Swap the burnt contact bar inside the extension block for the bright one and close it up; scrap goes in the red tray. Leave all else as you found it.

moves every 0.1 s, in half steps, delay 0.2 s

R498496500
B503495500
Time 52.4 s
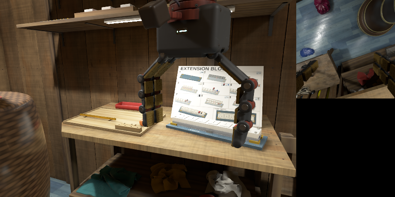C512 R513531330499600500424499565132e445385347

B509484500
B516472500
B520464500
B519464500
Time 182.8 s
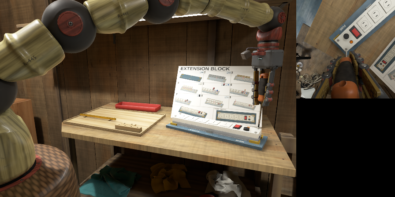C512 R601544434500600500460500592027e504466394

R493500505500382500500
R491500504500384500500
R491500504500384500500
R491500502500384500500
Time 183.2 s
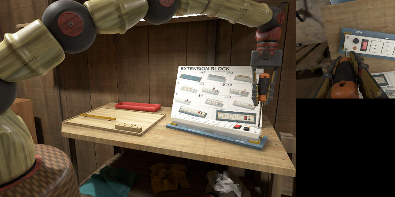C512 R601544435500600500404500528027e503466395

R489500502500384500500
R490500500500382500500
R490500498500382500500
R490500498500384500500
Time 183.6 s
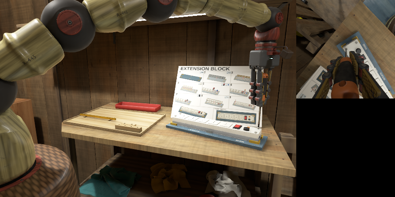C512 R600544435500600500411500454027e503465395

R491500496500384500500
R491500496500384500500
R493498496500392500500
R495490497500436500500
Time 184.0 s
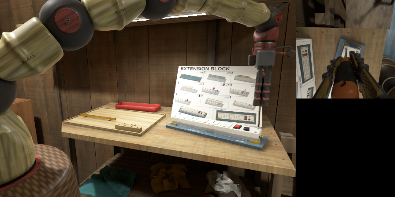C512 R599544434500600500489500401027e502463394

R494484499500490500500
R496482501500546498500
R497486503500586498500
R497494503500602500500
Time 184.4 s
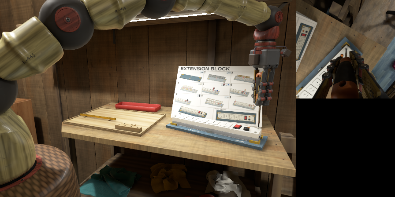C512 R599543434500600500502500400026e501462394

R500498502500606500500
R502498502500606500500
R502496500500604500500
R500494500500604500500
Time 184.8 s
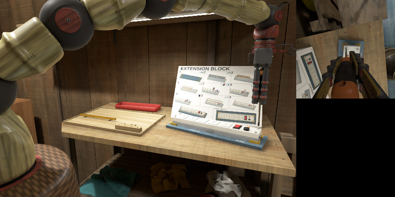C512 R600542435500600500431500428026e502463394

R500496498500606498500
R500496498500606498500
R499496496500606500500
R499496496502606500500
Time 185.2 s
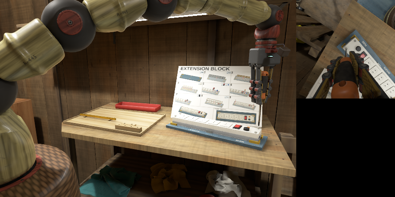C512 R601542435500600500400500499026e503464395

R499496496502606500500
R499494494500606500500
R497494493500606500500
R495496495500606500500
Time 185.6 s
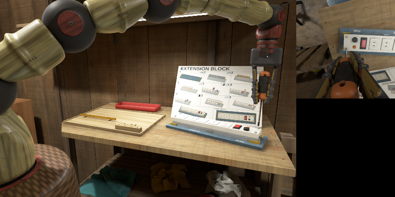C512 R601542434500600500429500571026e504465394

R495494495500598500500
R495496495500560500500
R497496497500522498500
hold
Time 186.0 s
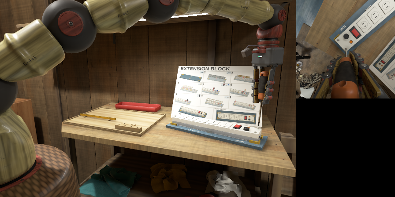C512 R601542433500600500487500599026e504465394

R494494499500500500500
hold
R496496499
R496498499
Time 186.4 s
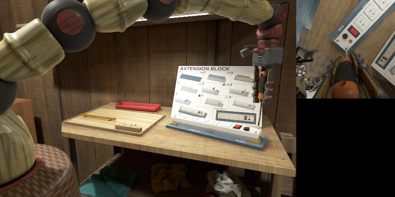C512 R601542433500600500489500599026e503465394

R496504499
R494510499500492500500
R496508501500452500500
R495500503500410500500
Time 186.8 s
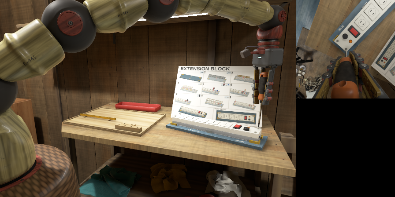C512 R601544433500600500486500599027e504465394

R495500505500390500500
R493500505500384500500
R493500505500384500500
R493500503500384500500
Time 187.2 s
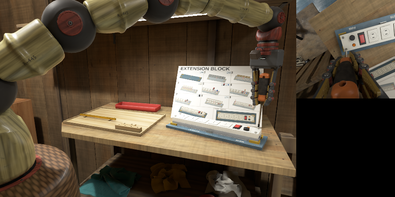C512 R601544434500600500429500571026e503465394

R491500502498384500500
R491500502498384500500
R489500502500384500500
R490500500500386500500
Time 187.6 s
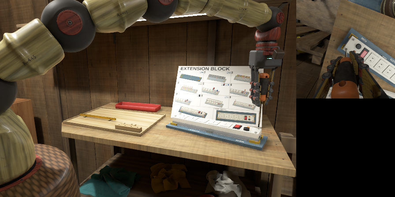C512 R600544435500600500402500481026e503465395

R490500498500386500500
R490500498498392500500
R492500498498432500500
R494500499500476500500
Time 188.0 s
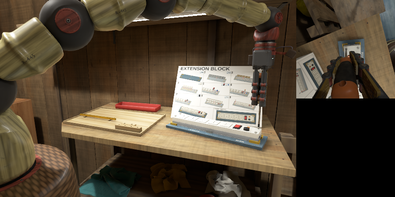C512 R599544435500600500449500414026e502463394

hold
hold
R496492499
R496486499
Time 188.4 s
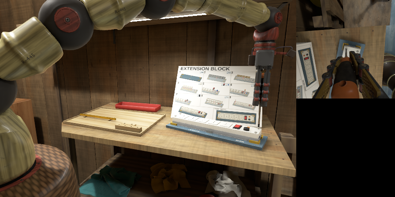C512 R599544435500600500459500409026e502463394

R496484499
R494486499500506500500
R494490499500538500500
R495494497500574500500
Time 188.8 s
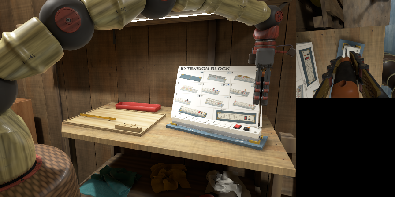C512 R599542435500600500457500410026e502463394

R495496495500596500500
R495496493500608500500
R496496491500612500500
R496496491500614500500
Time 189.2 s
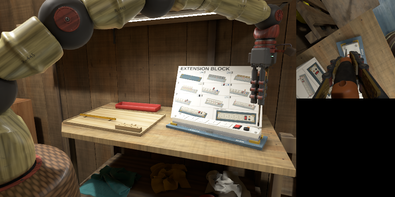C512 R599542434500600500410500456026e502462394

R494496489500614500500
R494494489500614500500
R492494488500614500500
R492494488500614500500
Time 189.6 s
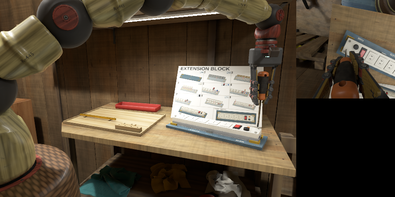C512 R599542432500600500408500538026e501461392

R491496486500614500500
R491496486500614500500
R488496487500614500500
R488494489500614500500
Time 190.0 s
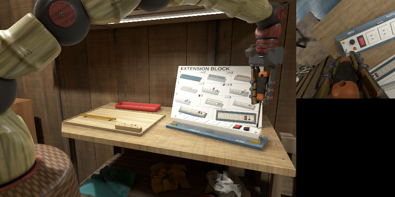C512 R598542429500600500469500595026e500458391

R486496489500614500500
R486496489500614498500
R486496491500614498500
R485494493500614500500
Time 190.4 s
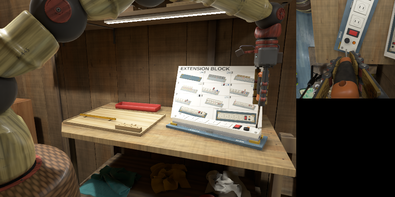C512 R596542427500600500551500586026e498455390

R487494493500614500500
R487496493500614500500
R487496495502614500500
R487494495502614500500
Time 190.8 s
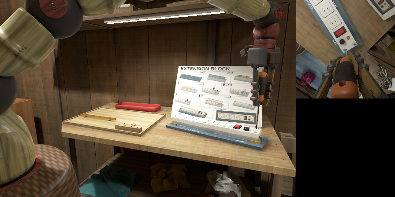C512 R593543425500600499599500517026e496452389

R485496495500614500500
R486496497500612500500
R490496500500596498500
R494500499500574500500
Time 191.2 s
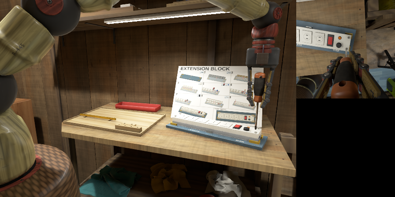C512 R591542424499600500578501437026e495450388

R494500499500542500500
hold
R496494499500502500500
hold
